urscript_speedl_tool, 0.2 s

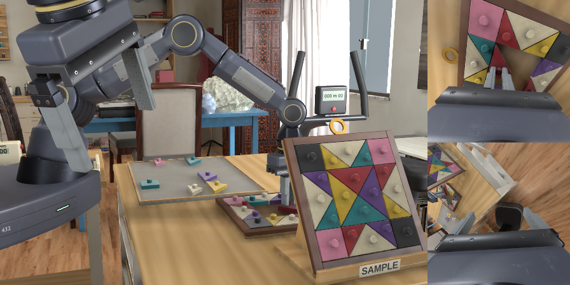R -104 72 464, 19 92 34, -41 39 -82, 110. L 187 358 1085, 0 100 0, -89 0 -45, 14. Base. Camera 1197, 0 19 98, 100 1 0

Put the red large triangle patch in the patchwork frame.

speedl(in_tool([0.000, 0.000, 0.000, 0.00, 0.00, 0.00]), a=5) # right
rq_move(0) # right
speedl(in_tool([-0.001, -0.005, 0.015, 0.00, 0.00, 0.00]), a=5) # left
rq_move(229) # left
set_base([0.000, 0.000, 0.00])
